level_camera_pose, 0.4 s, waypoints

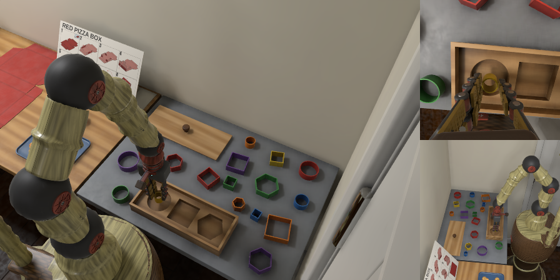R -172 1182 718, -1 100 -1, 93 0 -36, 29. Base. Camera 1253, 0 78 63, 100 0 0
R457795429499600499593500464029 B500500500

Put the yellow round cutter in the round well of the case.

R457798429499600499593500464024
